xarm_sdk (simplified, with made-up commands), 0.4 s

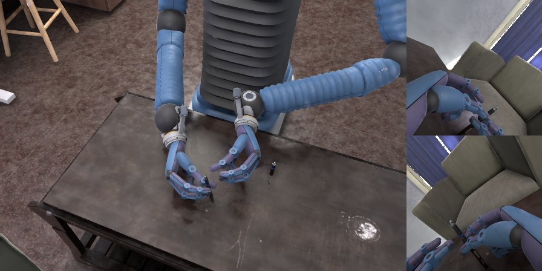R 793 113 81, 26 95 -15, 95 -28 -11, 7, tips 15 30 145, 24 51 143, 6 52 142, -9 36 58. L 762 132 124, 89 -44 -9, -44 -90 0, 16, tips 15 -27 144, 23 -58 142, 6 -57 142, -9 -32 70. Camera 1203 262 807, -59 -23 -77, -37 93 0
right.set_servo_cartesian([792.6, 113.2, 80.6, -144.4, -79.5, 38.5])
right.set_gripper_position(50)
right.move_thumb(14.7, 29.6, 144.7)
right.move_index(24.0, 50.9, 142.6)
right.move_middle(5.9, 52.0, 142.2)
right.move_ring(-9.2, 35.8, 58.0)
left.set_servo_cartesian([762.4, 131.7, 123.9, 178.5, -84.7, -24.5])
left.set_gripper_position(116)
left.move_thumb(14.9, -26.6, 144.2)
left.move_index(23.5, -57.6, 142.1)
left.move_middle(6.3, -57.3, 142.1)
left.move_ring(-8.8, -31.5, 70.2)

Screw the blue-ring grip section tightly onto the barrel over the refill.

right.set_servo_cartesian([792.5, 113.5, 80.6, -144.5, -79.5, 38.6])
right.set_gripper_position(0)
right.move_thumb(15.4, 43.3, 143.3)
right.move_index(22.5, 43.0, 139.6)
right.move_middle(5.7, 45.6, 138.9)
right.move_ring(-9.2, 35.9, 58.0)
left.set_servo_cartesian([775.9, 123.8, 126.7, 187.8, -77.9, -33.2])
left.move_thumb(14.8, -26.1, 143.9)
left.move_index(23.4, -57.3, 142.3)
left.move_middle(6.3, -57.5, 142.6)
left.move_ring(-8.8, -31.1, 69.9)
